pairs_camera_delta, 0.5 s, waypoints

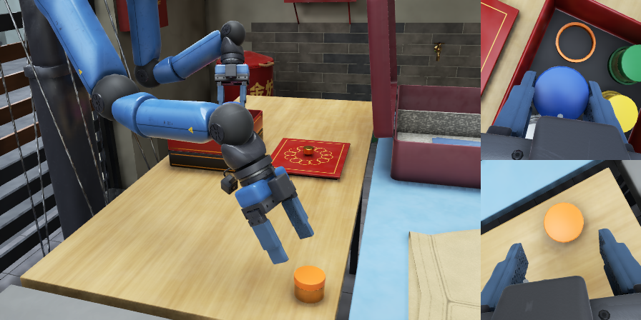R 87 140 780, 46 89 5, -58 34 -74, 78. L -25 -150 1323, -1 99 -14, -100 0 9, 52. Base. Camera 526, -4 -92 -39

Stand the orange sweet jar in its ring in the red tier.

R: position x=+22 y=+46 z=+0 rotation rx=-0.1 ry=+0.0 rz=+0.0 | L: position x=+0 y=+34 z=+14 grip=-10 | base forward=+0 left=+0 turn_left=+0.0
